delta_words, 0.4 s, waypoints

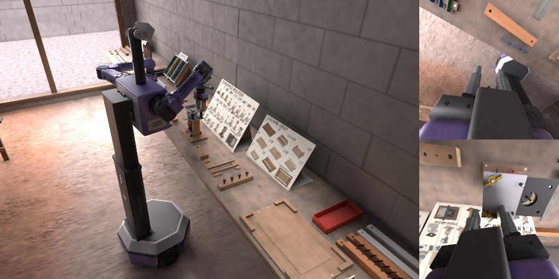R -67 889 1850, 0 100 -1, -68 0 74, 43. L -451 878 2166, 0 100 0, 71 0 -71, 34. Base. Camera 1131, 0 52 85, 100 1 0

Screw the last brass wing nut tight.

R near 1 ccw 61 L right 0 B500500500
